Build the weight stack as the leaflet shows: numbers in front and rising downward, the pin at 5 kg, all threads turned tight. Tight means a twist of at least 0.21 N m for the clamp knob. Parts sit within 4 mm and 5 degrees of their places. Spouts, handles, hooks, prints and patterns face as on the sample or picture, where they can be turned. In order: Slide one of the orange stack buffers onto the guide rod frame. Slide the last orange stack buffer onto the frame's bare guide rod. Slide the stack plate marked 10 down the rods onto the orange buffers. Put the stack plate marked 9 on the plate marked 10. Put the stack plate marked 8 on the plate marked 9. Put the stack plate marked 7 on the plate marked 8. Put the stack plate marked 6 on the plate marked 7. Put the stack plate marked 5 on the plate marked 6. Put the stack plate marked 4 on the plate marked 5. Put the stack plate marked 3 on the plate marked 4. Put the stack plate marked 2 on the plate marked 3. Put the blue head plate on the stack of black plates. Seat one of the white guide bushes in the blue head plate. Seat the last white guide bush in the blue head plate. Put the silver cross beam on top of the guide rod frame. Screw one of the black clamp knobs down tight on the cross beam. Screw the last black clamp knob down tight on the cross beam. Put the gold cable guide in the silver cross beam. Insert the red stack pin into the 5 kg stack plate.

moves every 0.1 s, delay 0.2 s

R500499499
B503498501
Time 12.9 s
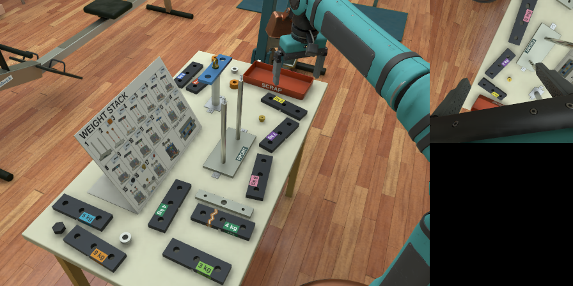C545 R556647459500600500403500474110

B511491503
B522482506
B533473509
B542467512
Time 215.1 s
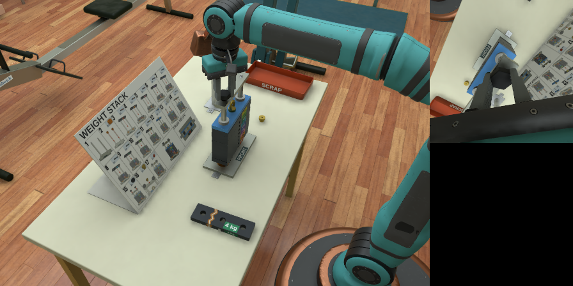C545 R506655451500600500404500472030

R501498501501571500500
R501498501501571500500
R501498501500571500500
R501498501500570500500
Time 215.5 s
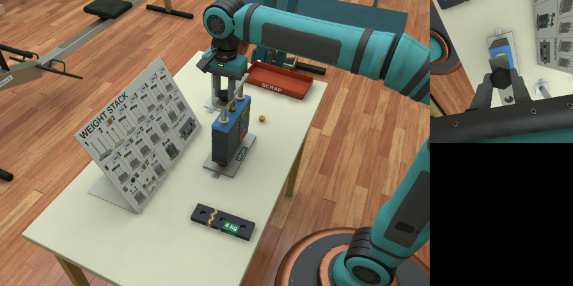C545 R506655451500600500415500553030

R502498501501570500500
R502498500500568500500
R502498500500559500500
R502498500500547500500
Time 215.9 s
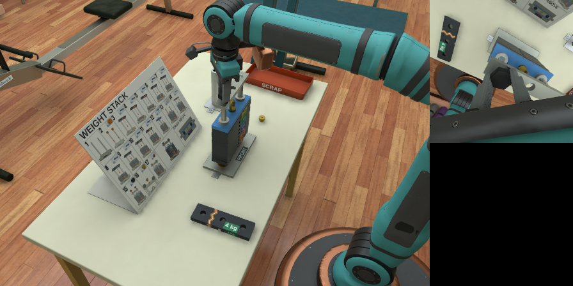C545 R506655451500600500492500600030

R502498500500528500500
hold
R502498500500504500500
hold
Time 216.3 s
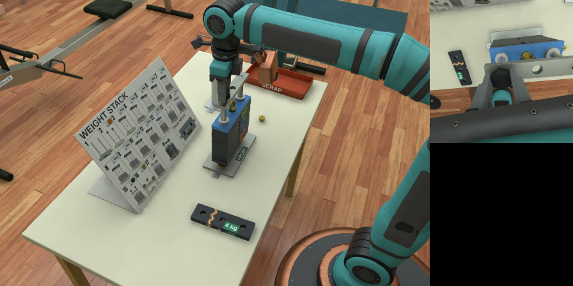C545 R506656451500600500533500594030

hold
R502498500500499500515
hold
hold
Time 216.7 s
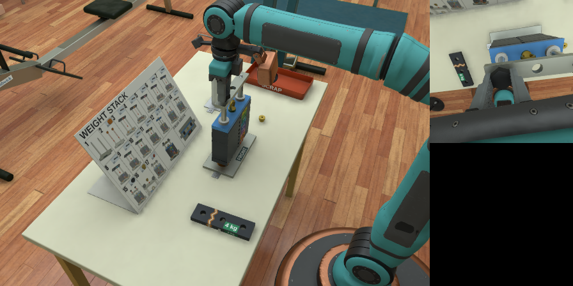C545 R506656451500600500535500594030

hold
R501498499500496500500
R501498499501477500500
R501499499501455500500
R501499499500437500500
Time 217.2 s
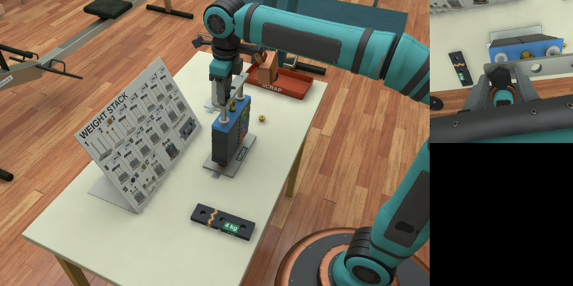C545 R506655452500600500532500595045

R501499499500431500500
R501499500500429500500
R501499500501429500500
R502499499501429500500
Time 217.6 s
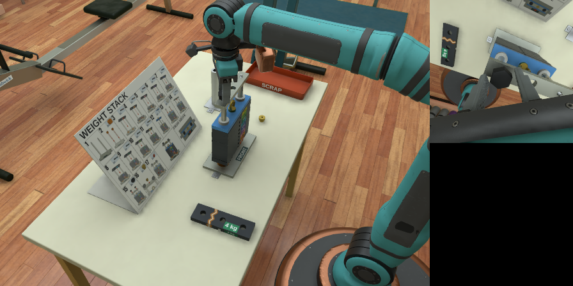C545 R506655452500600500473500596045

R502498499500430500500
R502498499500430500500
R501498500500430500500
R501499500500429501500
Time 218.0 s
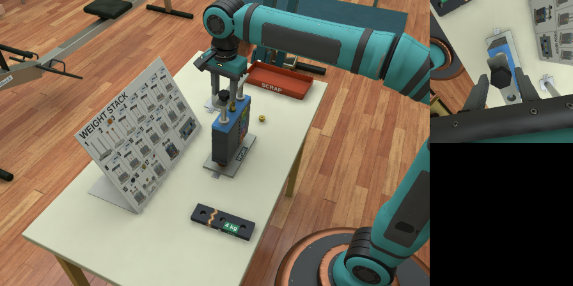C545 R506655452500600500406500535045

R501499499500429501500
R502499499500429501500
R501499499500429500500
R501499499500430500500
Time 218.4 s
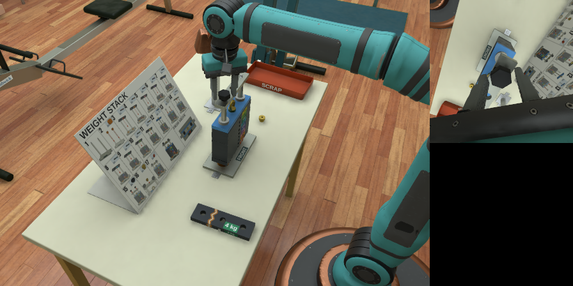C545 R506655452500600500407500463045

R501499500500430500500
R502499500500430500500
R502498500500429500500
R501498499500429500500
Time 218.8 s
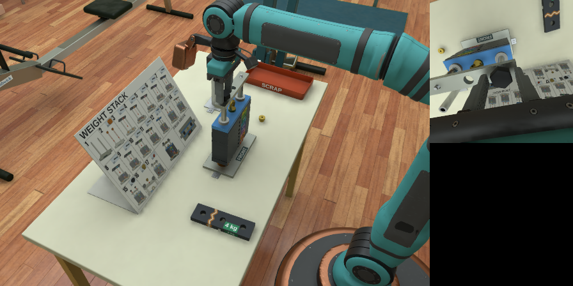C545 R506655452500600500475500403045

R501498499500429500500
R501499499500430500500
R501499500500430500500
R501499500500429500500
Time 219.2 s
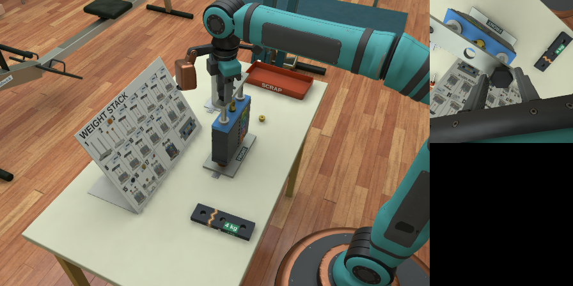C545 R506655452500600500546500411045

R501499500500431500500
R502499499500441500500
R502499499500454499500
R501498499500472499500
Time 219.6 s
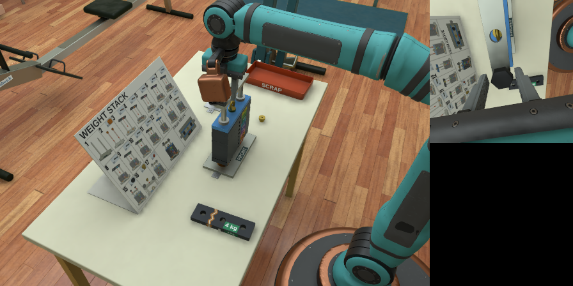C545 R506655452499600500599501484045

hold
hold
hold
R502499499500500500460
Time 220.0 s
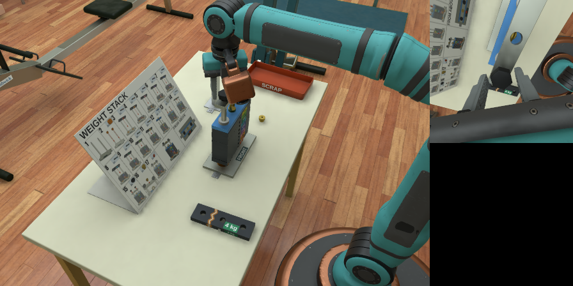C545 R506655452500600500599500517045

R502499499500500500460
R502499499500500501460
R501499500500500501490
R501499500500504500490
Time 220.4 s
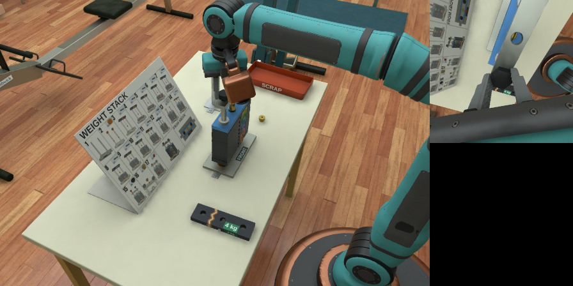C545 R506655452500600500599500517030

R501499500500523500490
R501499499500546500500
R501499499500563501500
R501499499500569501500
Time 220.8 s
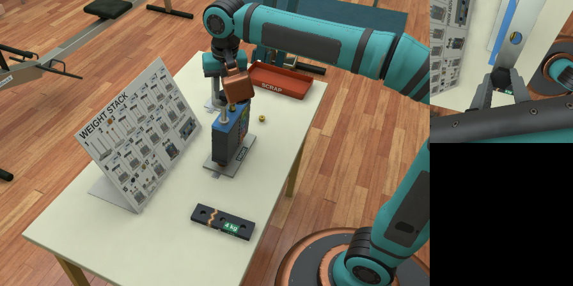C545 R506655452500600500599500511030

R501499500500570501500
R501499500500571501500
R501499500500571501500
R501499500500571501500
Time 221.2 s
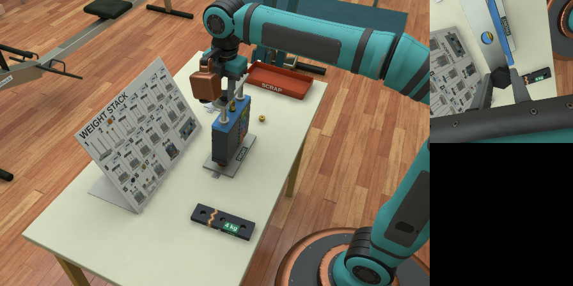C545 R506655452500600500579500438030

R501499500501571501500
R501499500501571501500
R500499500501571500500
R500499500501570500500
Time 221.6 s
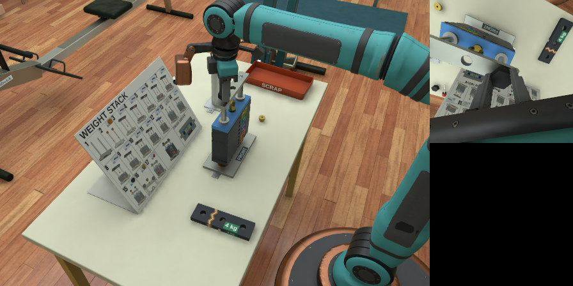C545 R506655451500600500507500400030

R501499500501570500500
R501498500501570500500
R501498501501571500500
R501498501501571500500
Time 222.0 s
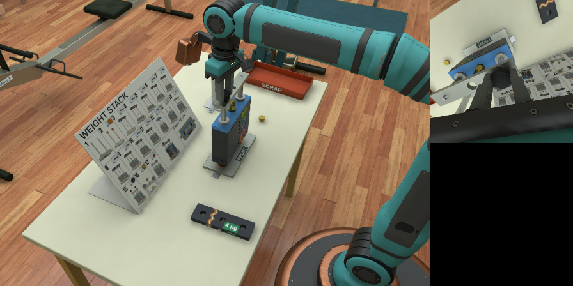C545 R506655451500600499431500428030

R501498501501571500500
R501498501501571500500
R501498501501571500500
R501498501500570500500
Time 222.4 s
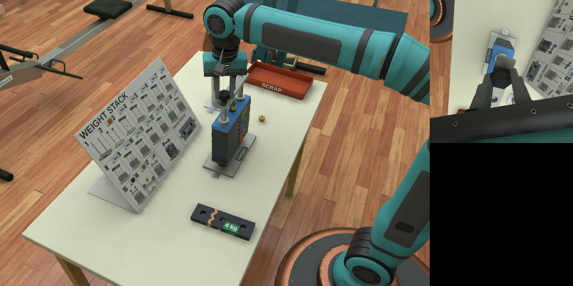C545 R506655451500600499400500504030

R501498501500570500500
R501498501500570500500
R502498500500571500500
R502498500500569500500
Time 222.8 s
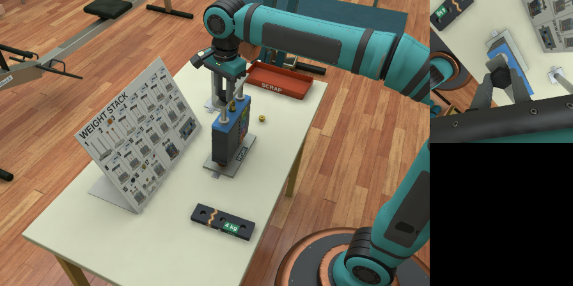C545 R506655451500600500444500583030

R502498500500560500500
R502498500500546500500
R502498500500528500500
hold
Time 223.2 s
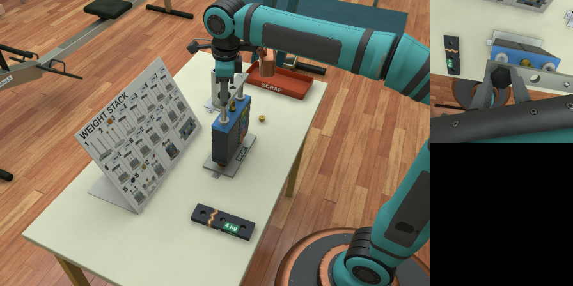C545 R506655451500600500518500598030

hold
hold
hold
R502498500500500500515
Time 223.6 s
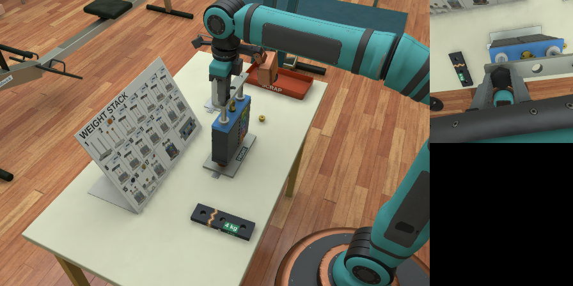C545 R506655451500600500535500594030

hold
hold
hold
R501499499500487500500
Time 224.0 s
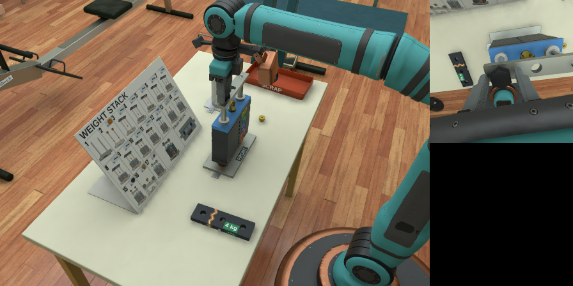C545 R506655452500600500535500594045

R501499499500465500500
R501499499500444500500
R501498499500433500500
R501498500501430500500
R501498500501429500500
